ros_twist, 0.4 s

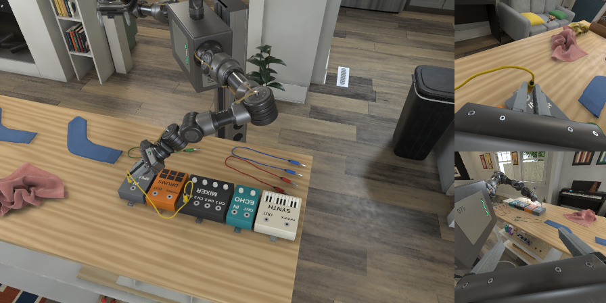R 369 -223 317, 3 95 -30, 98 4 20, 110. L 512 540 117, 83 0 -56, 0 -100 -1, 12. Base. Camera 541 1407 1058, -29 -64 -71, -91 41 0

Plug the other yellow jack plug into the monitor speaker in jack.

right_twist: {linear: {x: 0.000, y: 0.000, z: 0.000}, angular: {x: 0.00, y: 0.00, z: 0.00}}
right_gripper: {position: 0.110}
left_twist: {linear: {x: -0.007, y: -0.001, z: -0.049}, angular: {x: -0.01, y: 0.04, z: 0.00}}
left_gripper: {position: 0.000}
cmd_vel: {linear: {x: 0.000, y: 0.000}, angular: {z: 0.000}}
